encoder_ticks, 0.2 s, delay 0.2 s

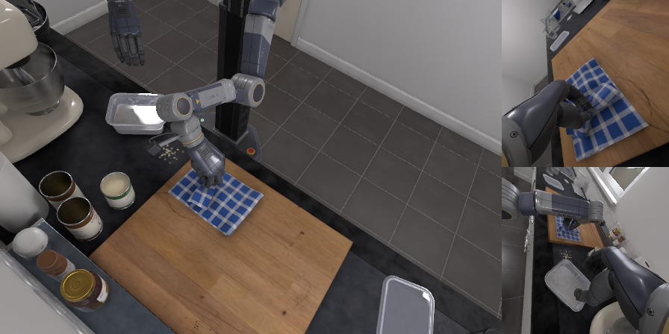R joints 31 84 -73 109 74 -68 22, 440 19 1133, 6 8 -100, 57 81 10, 46, tips 15 17 124, 21 78 125, 4 77 125, -12 78 122, -28 80 109. L joints 21 46 -27 68 -19 -108 81, 561 366 960, -1 -1 -100, -4 -100 1, 0, tips 16 -42 123, 22 -56 125, 4 -57 125, -13 -51 122, -28 -53 110. Torso joints 654. Camera 918 659 1754, -50 -23 -83, -57 81 12
2406,3001,1215,3288,2886,1275,2299,46,15,17,124,21,78,125,4,77,125,-12,78,122,-28,80,109,2283,2566,1741,2826,1835,820,2970,0,16,-42,123,22,-56,125,4,-57,125,-13,-51,122,-28,-53,110,654

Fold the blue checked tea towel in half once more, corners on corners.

2406,3001,1215,3287,2886,1275,2299,46,15,17,124,21,78,125,4,78,125,-12,78,122,-28,80,109,2280,2558,1740,2825,1832,830,2979,0,18,-61,115,21,-44,120,5,-49,121,-13,-51,122,-28,-52,110,654
